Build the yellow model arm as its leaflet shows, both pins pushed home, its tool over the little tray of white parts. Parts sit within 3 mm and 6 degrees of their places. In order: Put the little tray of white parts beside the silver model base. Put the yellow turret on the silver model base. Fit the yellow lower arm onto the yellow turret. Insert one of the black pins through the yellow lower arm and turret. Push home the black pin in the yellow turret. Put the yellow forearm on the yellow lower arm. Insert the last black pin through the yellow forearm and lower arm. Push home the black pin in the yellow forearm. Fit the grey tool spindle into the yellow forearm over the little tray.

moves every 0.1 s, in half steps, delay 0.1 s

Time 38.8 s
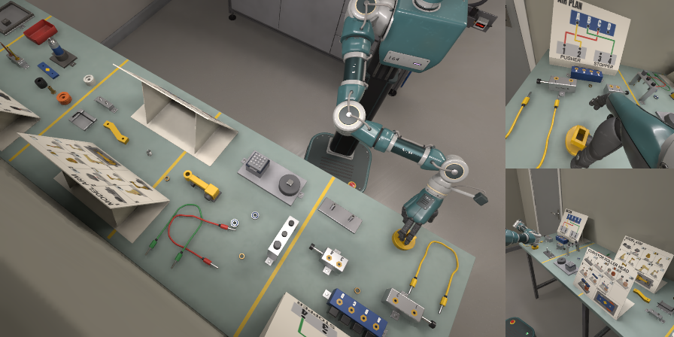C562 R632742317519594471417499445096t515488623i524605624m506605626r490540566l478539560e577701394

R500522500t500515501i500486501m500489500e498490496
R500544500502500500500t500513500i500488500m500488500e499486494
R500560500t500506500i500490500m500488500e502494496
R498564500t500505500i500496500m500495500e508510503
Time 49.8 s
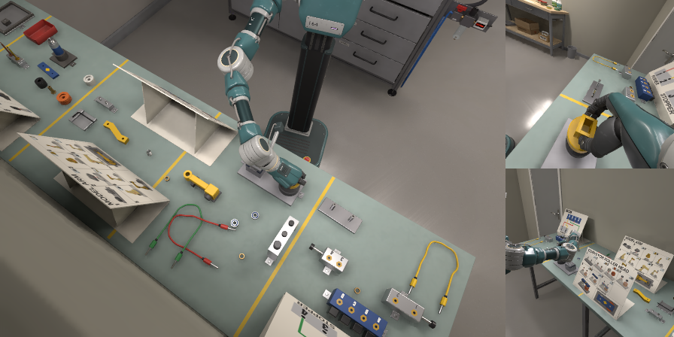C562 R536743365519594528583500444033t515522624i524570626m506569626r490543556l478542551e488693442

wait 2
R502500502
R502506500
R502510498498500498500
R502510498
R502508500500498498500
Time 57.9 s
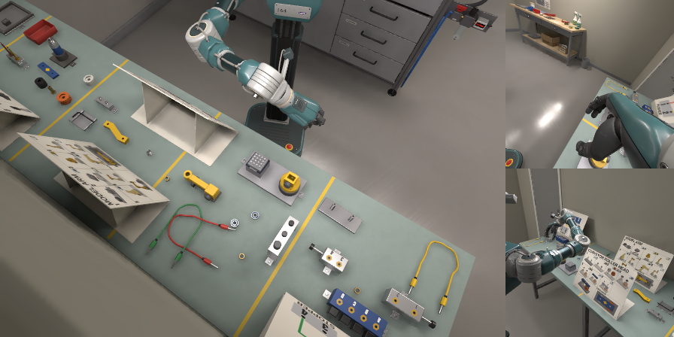C562 R541696393516594531591499458054t515512624i524581625m507581626r490541566l478539560e463674449

R502500500 B482438534
B482436535
B482436535
B482437535
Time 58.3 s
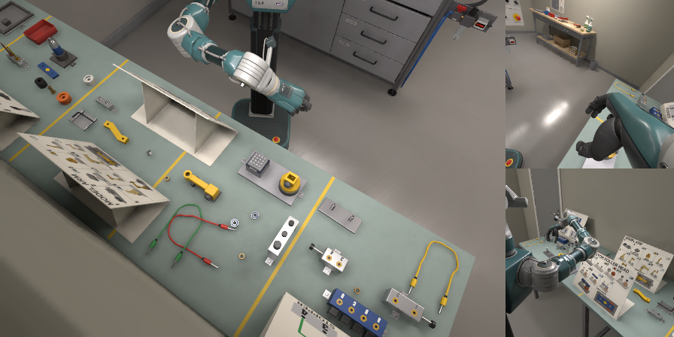C562 R531696406513594532594498467054t515512624i524581625m507581626r490541566l478539560e448674453

B482438534
B482439533
B482441532
B483444530
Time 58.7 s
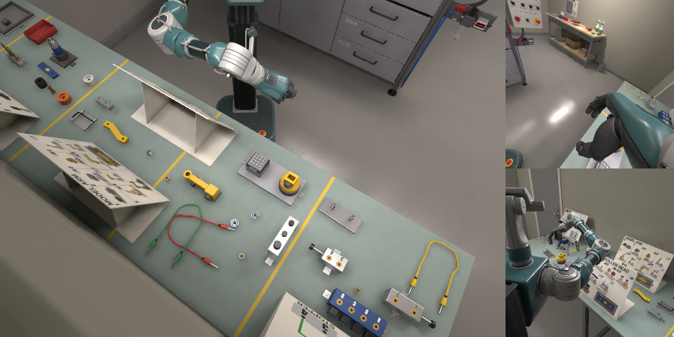C562 R520696417510594534597498476054t515512624i524581625m507581626r490541566l478539560e432674456

B485448529
B486452527
B487456525
B488460522
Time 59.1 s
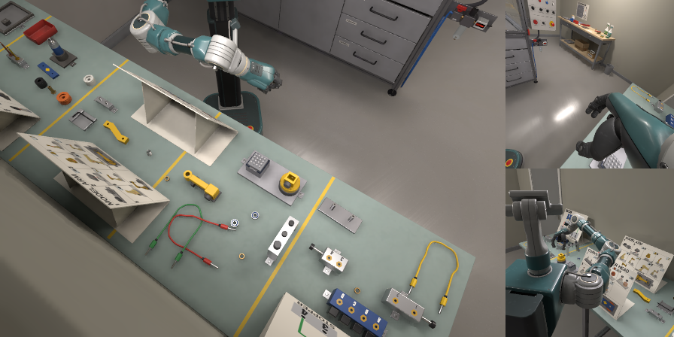C562 R509696426507594534599498484054t515512624i524581625m507581626r490541566l478539560e419674458

B489466519
B491471515
B493477512
B495483509
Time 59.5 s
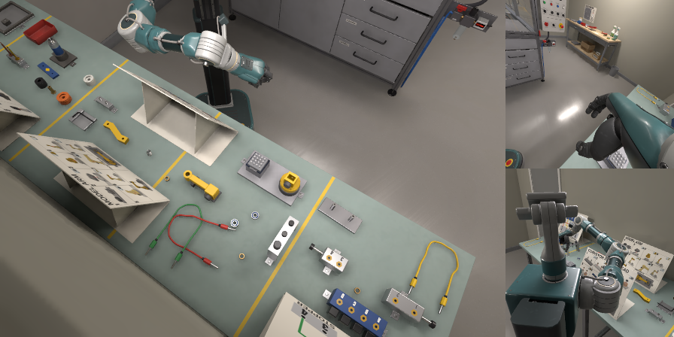C562 R501696431505594535599498490054t515512624i524581625m507581626r490541566l478539560e410674459

B496489507
hold
hold
hold
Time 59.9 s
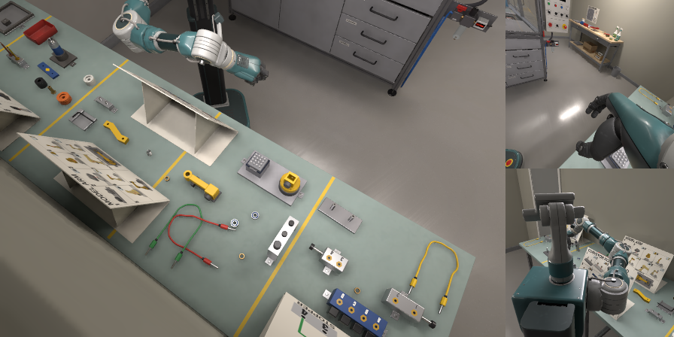C562 R499696433504594535600498492054t515512624i524581625m507581626r490541566l478539560e407674459

hold
hold
hold
hold
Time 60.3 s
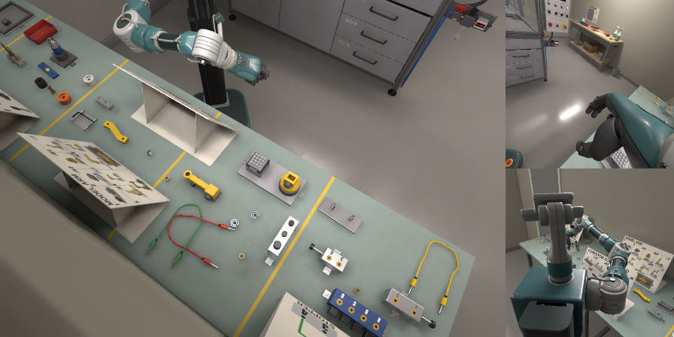C562 R499696433504594535600498492054t515512624i524581625m507581626r490541566l478539560e407674459

hold
R498498498496498500500
R495498493492496499500
R485496485486492497500
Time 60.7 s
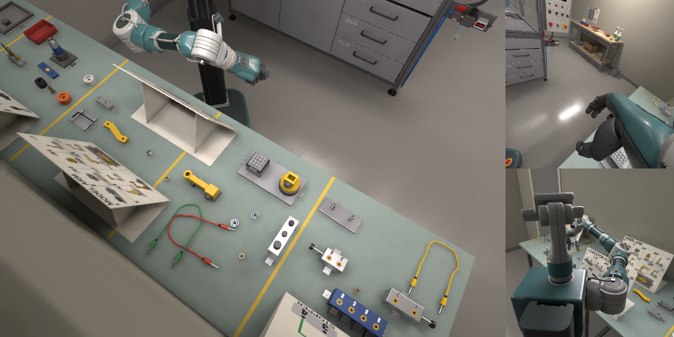C562 R499696433504594533600498493054t515512624i524581625m507581626r490541566l478539560e407674459

R476494480480490496500
R459488470472486495500
R443480466468484497500
R425476464468482497500
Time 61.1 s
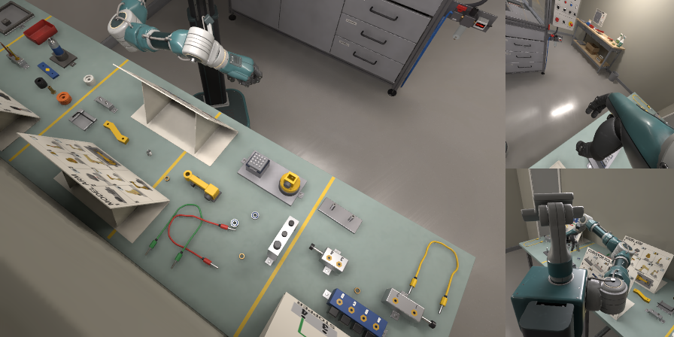C562 R492694427505598519600495501054t515512624i524581625m507581626r490541566l478539560e403673459

R411476465470482497500
R401478468474482497500e433488509
R394480473478484500500
R390482477480486500500
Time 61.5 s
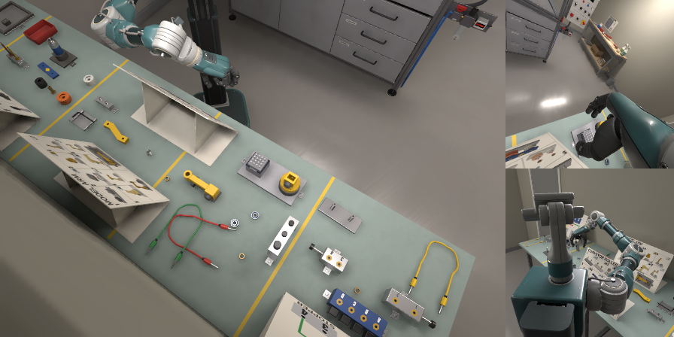C562 R473690418506600500599494515054t515512624i524581625m507581626r490541566l478539560e390672460

R389488483484486500500
R387494485486486503500
R387496487488488503500
R386498491490488503500e441498524
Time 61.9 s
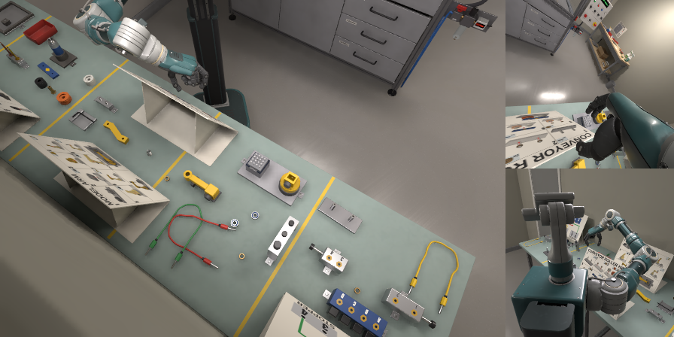C562 R450688414507599488597497525054t515512624i524581625m507581626r490541566l478539560e376672464

R386498495494488503500e443496529
R386500497496488504500e449496527
R386500499496488504500e453498528
R385504501496488504500e455496528
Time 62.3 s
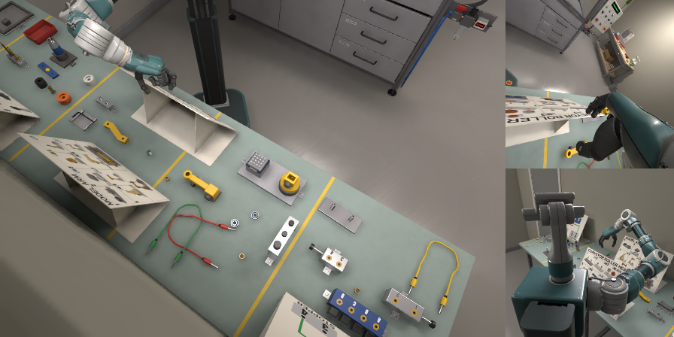C562 R426688412506598484594499533054t515512624i524581625m507581626r490541566l478539560e364672470

R387508505498488504500
R389514507501488506500
R391522509503488506500
R398534512503488506500
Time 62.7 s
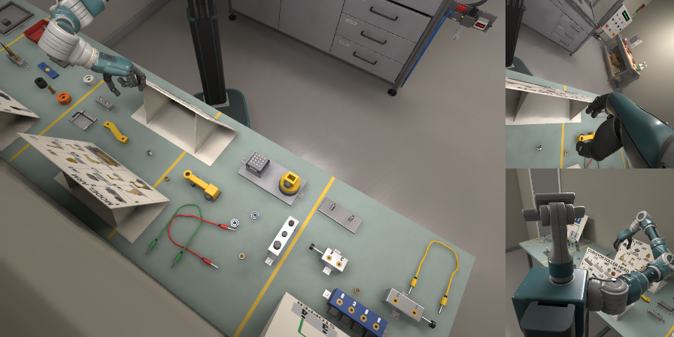C562 R403690412505598483591502541054t515512624i524581625m507581626r490541566l478539560e355672476

R404550515504488504500
R414562518506488505500
R422574518508488505500
R434586520507490507500
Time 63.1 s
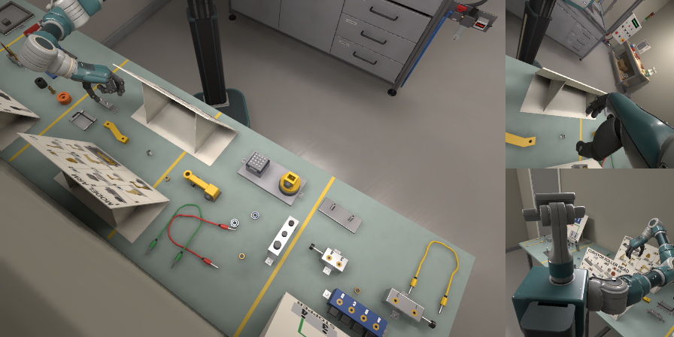C562 R383701415504599487587503549054t515512624i524581625m507581626r490541566l478539560e349674481

R444594519508490505500e488522515
R452600521508490505500e491522513
R458602520508490503500
R468606521508490503500
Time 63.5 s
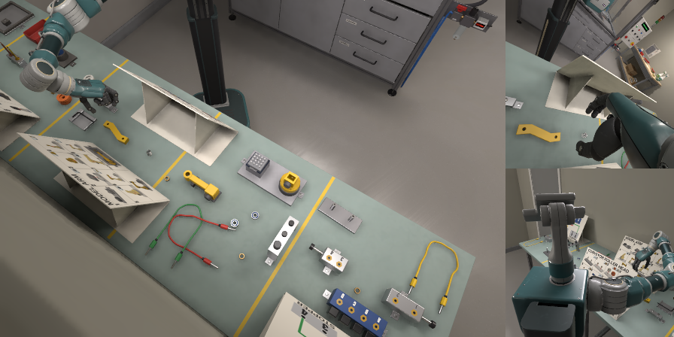C562 R371721418502600492583502555054t515512624i524581625m507581626r490541566l478539560e346679485

R474606522508490503500
R480598520508492505500
R484584519506494503500
R489564513504494502500
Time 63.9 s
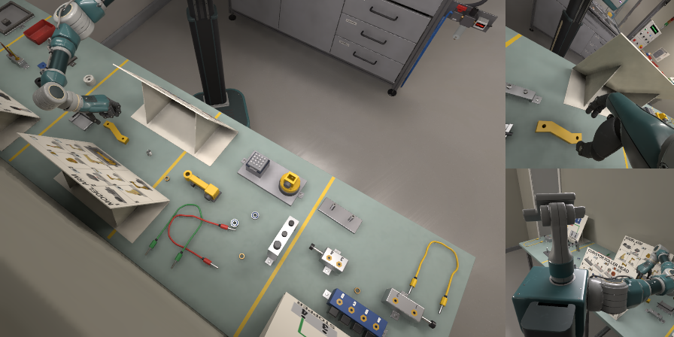C562 R366742422501600498580500560054t515512624i524581625m507581626r490541566l478539560e347686485

R491544511
R497522508
hold
R502498502500500500500
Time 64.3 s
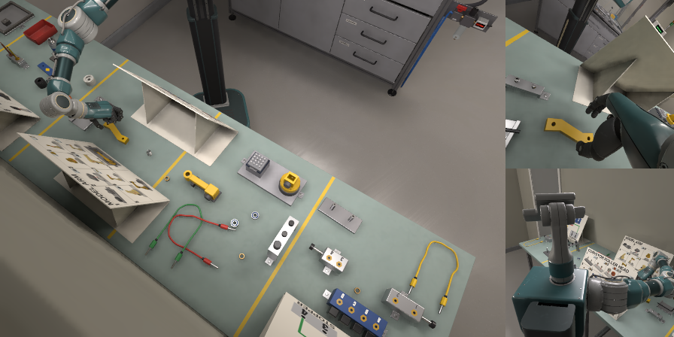C562 R364750424500600500578500562054t515512624i524581625m507581626r490541566l478539560e348690485

hold
hold
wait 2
R502496504
R504496504
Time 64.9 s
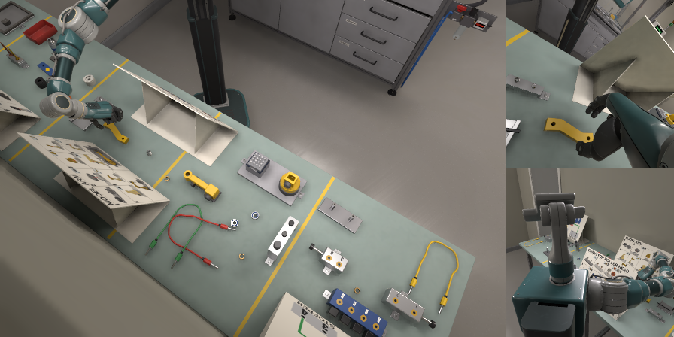C562 R364750424500600500578500562054t515512624i524581625m507581626r490541566l478539560e349690485

R504496504
hold
hold
R502512504t500502500i500499500m500498499
R502528504t500509500i499496500m500495499r500500499l501500499
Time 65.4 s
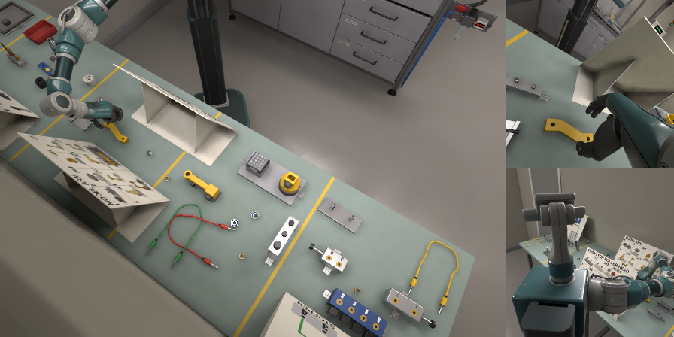C562 R364749424500600500578500562054t515512624i524581625m507581626r490541566l478539560e349690485

R499550506500498502500t500502500i500499500m500499500r500499500l501500500
R499562506t500509499i499495499m500496499r500500499l500500499
R499562506t500498500i500499500m500501500r500500501l500500501
R502550504e521516486
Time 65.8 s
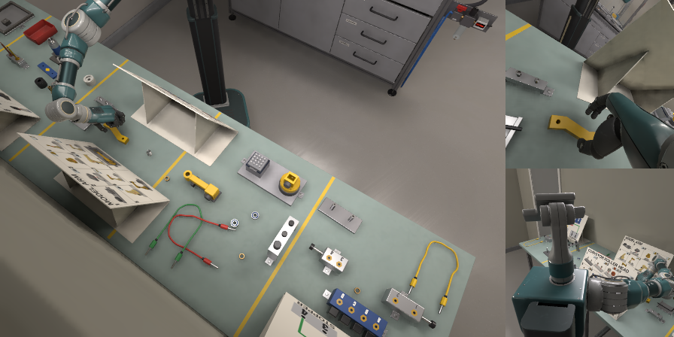C562 R364759424500600500578500563045t515518624i524578625m507578625r490540565l479539559e351693484

R502532504e515504487
R502514502i500501500e513504489
R502504502
hold
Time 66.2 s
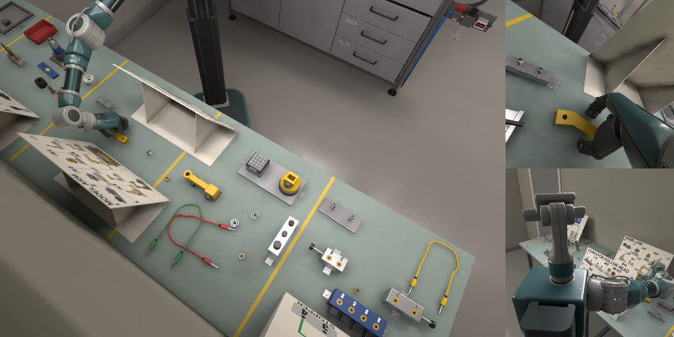C562 R363766424500600500578500563048t515516624i524578625m507579625r490540566l479539560e353695483

hold
hold
R502500504t500506500i500494500m500495500
R502502504t500511500i500489500m500489500
Rt500512500i500488500m500489500
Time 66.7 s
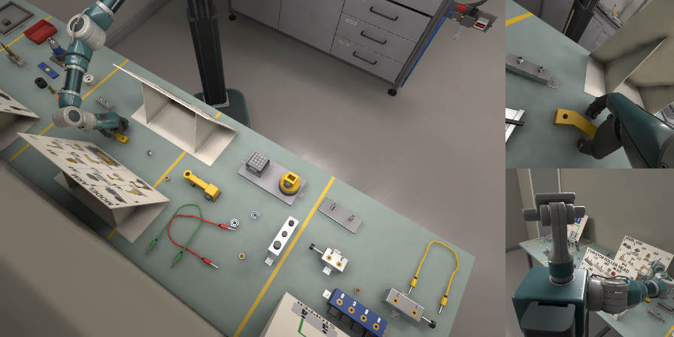C562 R363767424500600500578500563042t515519625i524575625m507576625r490540566l479539560e354696483

Rt500511500i500488500m500488500
Rt500511500i500489500m500488500
Rt500501500i500499500m500499500
Rt500507497i499498498m499500498r500500498l500500498
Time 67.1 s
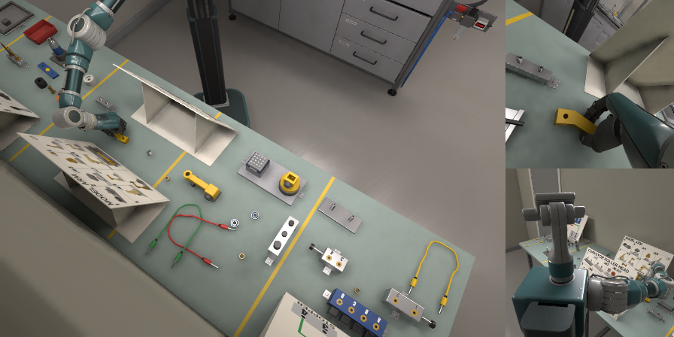C562 R364767424500600500578500563020t515528626i524563626m507563626r490540566l479539560e354696483

Rt501514495i499495497m499497497r500500497
Rt501516494i499493497m499494497r500500497l501500497
Rt502515496i499491498m500492498r500500497
Rt502514496r500500497l501501497
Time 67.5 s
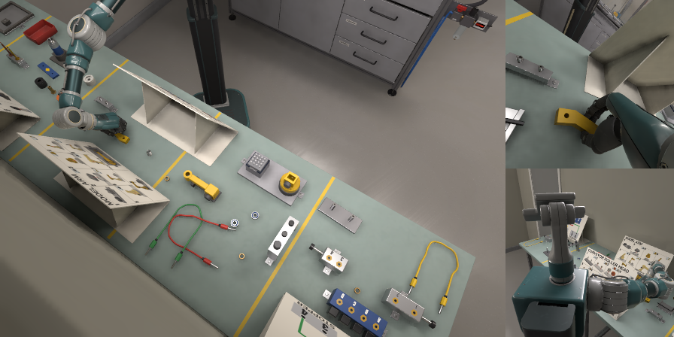C562 R363767424500600500578500563019t515531624i524564625m506565625r490540563l479539557e354696483

Rr500500497
Rr500500497l500500498
R504494504r500501497l500500498
R504488504
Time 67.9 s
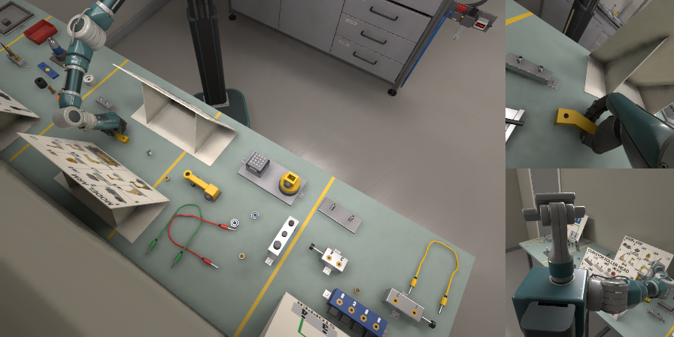C562 R363767424500600500578500563018t515530624i524563625m507564625r490540560l479540554e354696483

R502472504r500501498l500501498
R502454502
R506432503496502498500
R512412501492506495500r499501499l500501499
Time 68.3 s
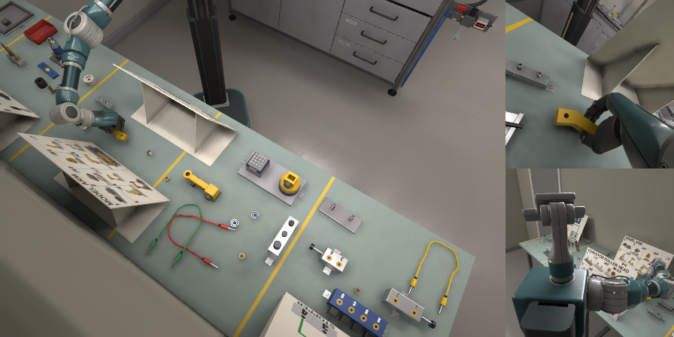C562 R364761424500600500578501563019t515530624i524563625m507564625r490541557l479541552e352694484

R516398500487510493500
R522390496481512488500e456462534
R529390495477514486500r500501499e458462536
R533390493474518483500e460466538
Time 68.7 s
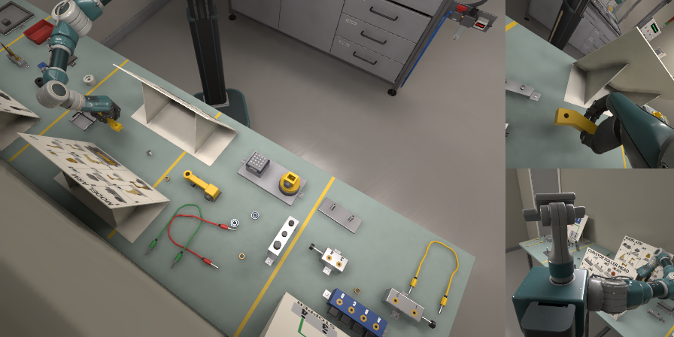C562 R367740423505599489582502557018t515530624i524563625m507564625r490542557l478542551e343687490

R539392492472520483500e466474537
R541394490472518483500e470472537
R545398488470518481500e475474532
R546402486470520481500
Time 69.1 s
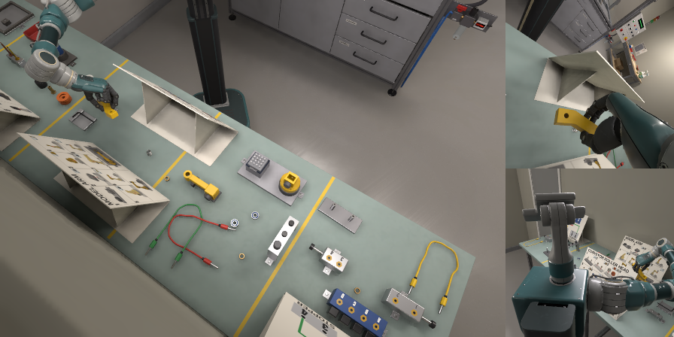C562 R375719419513594469589503545018t516530624i524563625m507564625r490543556l478542551e335681498

R548406487470520481500
R550408487470520481500
R550410487470520483500
R550412487470520483500
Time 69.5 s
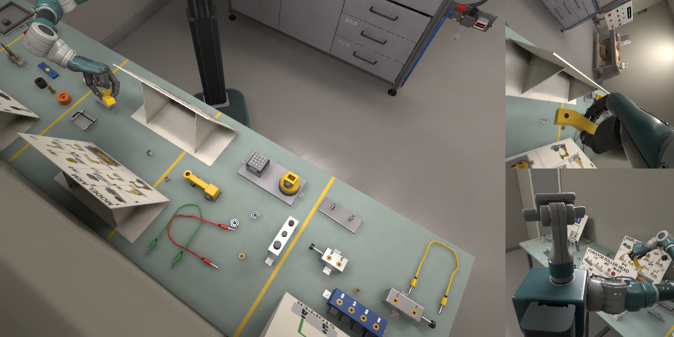C562 R385699415519583448595499532018t516530624i524563625m507564625r490543556l478542551e331677504

R550412485468520483500
R550416485468520481500
R548418487468518481500
R546424486470518483500
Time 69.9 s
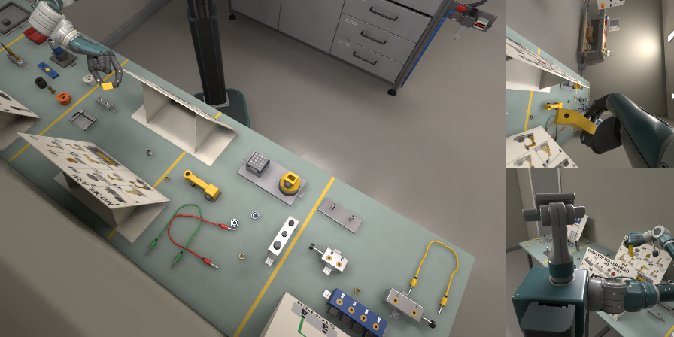C562 R394682411519567428598492519018t516530624i524563625m507564625r490543556l478542551e330675507

R545430488470520483500
R545434488470520483500
R539440492472518483500
R533450493473514485500e500496500
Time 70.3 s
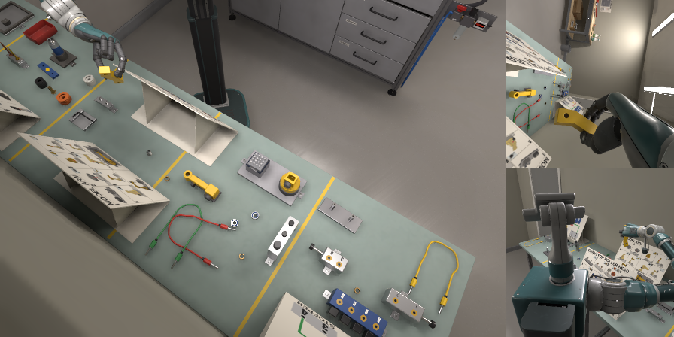C562 R403667407515549414598484507018t516530624i524563625m507564625r490543556l478542551e329674508

R527462495479512490500e498494502
R518474498487508493500
R512484501492504495500
hold
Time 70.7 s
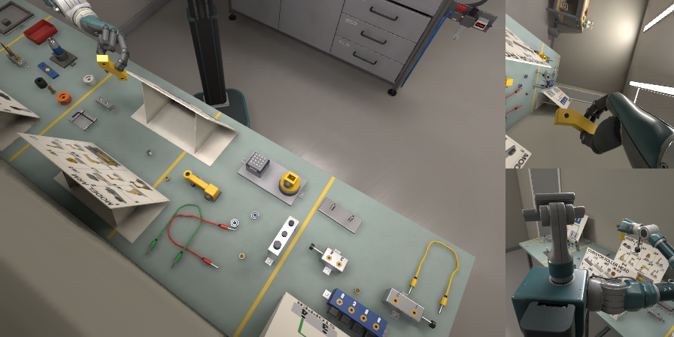C562 R407660405511537408597477502018t516530624i524563625m507564625r490543556l478542551e330673507

R504496502
hold
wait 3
B501502499
B502505498
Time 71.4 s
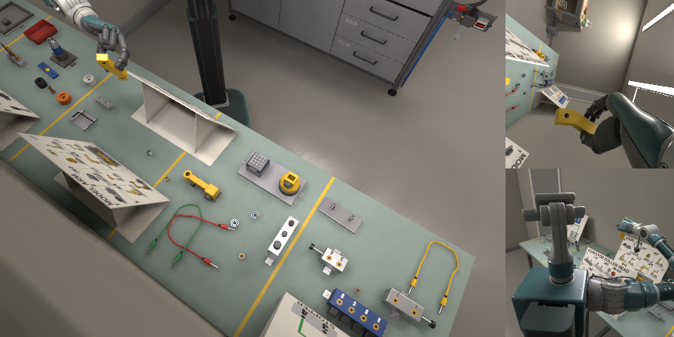C562 R407659405511536407597477502018t516530624i524563625m507564625r490543556l478542551e330673507

B504511496
B507517493
B510524490
B512529488
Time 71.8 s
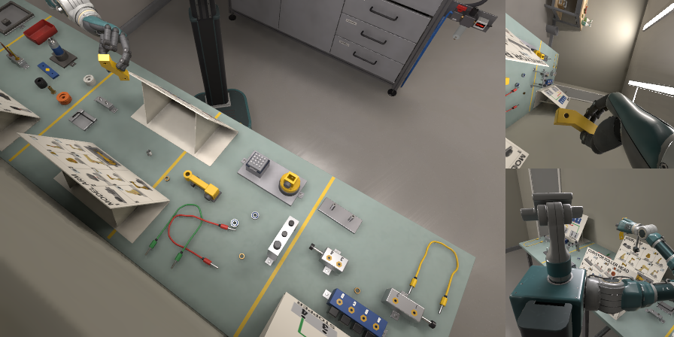C562 R409659405510536407597477501018t516530624i524563625m507564625r490543556l478542551e333673507

B514535486
R504498504 B516540484
B518545482
B520549480
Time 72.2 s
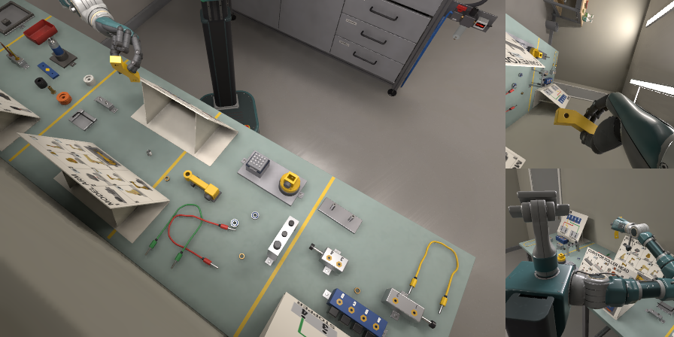C562 R417659403506536407597477498018t516530624i524563625m507564625r490543556l478542551e345673508

B522553478
B524557476
B525561475
B527564474
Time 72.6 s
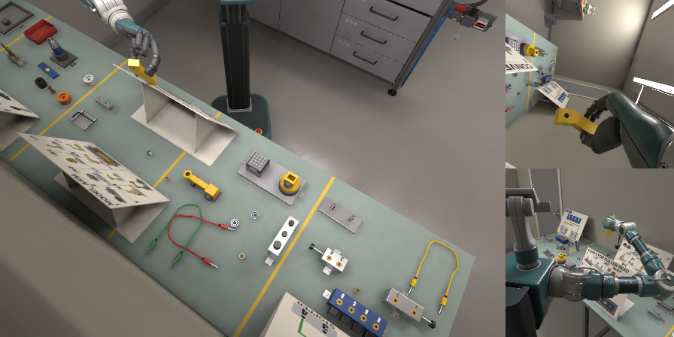C562 R430659400501536407597477492018t516530624i524563625m507564625r490543556l478542551e364673510

B528567473
B529569472
B530571471
B531572470
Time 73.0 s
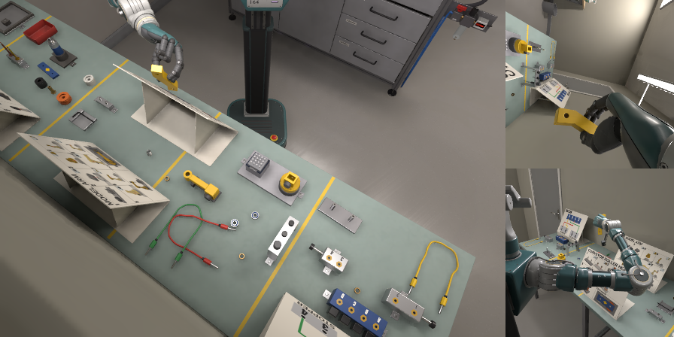C562 R446659395494536407596477484018t516530624i524563625m507564625r490543556l478542551e389673509

B531572470
B530572470
B530572470
B530572470
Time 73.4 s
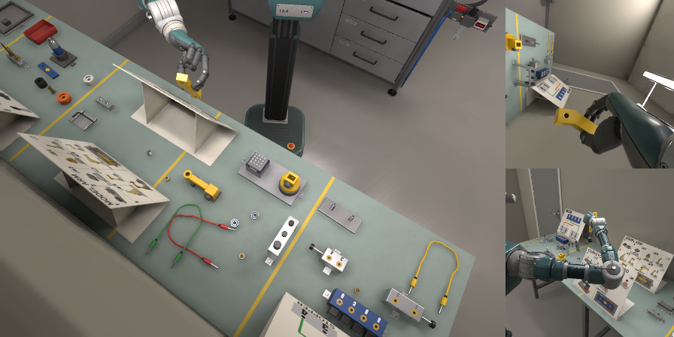C562 R462659388486536408594477476018t516530624i524563625m507564625r490543556l478542551e415673507

Rt501514496i498491497m499493496 B530570471
B529568472
B528566473
B527564474
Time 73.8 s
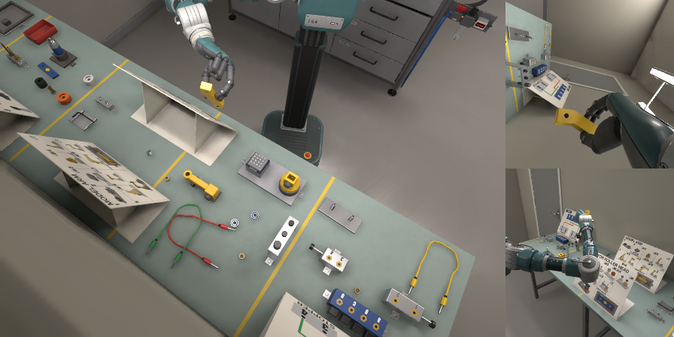C562 R478659380478536409592477469018t516530624i523563625m506563624r490543556l478542551e440673502

B525561475
B524557476
B522553478
B520548480
